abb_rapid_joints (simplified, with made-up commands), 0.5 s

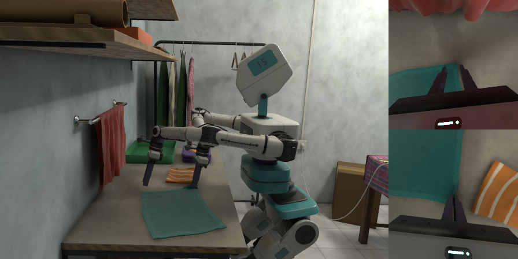R joints 98 30 -104 125 -103 77 91, 380 -78 742, 21 4 -98, 10 -99 -2, 4. L joints 97 -14 -109 37 -85 77 55, 626 -45 782, 27 8 -96, 6 -100 -6, 40. Torso joints 203. Base. Camera 576 1396 1349, -12 -97 -20, -99 12 3
T_ROB_R: MoveAbsJ [97.6,30.3,-104.3,124.9,-102.9,76.7,91.0], v10, fine, tool0;
T_ROB_R: g_MoveTo 4.5;
T_ROB_L: MoveAbsJ [97.1,-14.1,-108.9,37.2,-84.6,76.6,54.6], v10, fine, tool0;
T_ROB_L: g_MoveTo 40.2;
Set_torso [203.1];
Set_base [0.0,0.0,0.0];

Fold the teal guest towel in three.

T_ROB_R: MoveAbsJ [97.6,30.3,-104.2,124.8,-102.9,76.7,91.0], v10, fine, tool0;
T_ROB_R: g_MoveTo 6.1;
T_ROB_L: MoveAbsJ [95.7,-14.5,-109.5,36.4,-85.1,75.5,54.6], v30, fine, tool0;
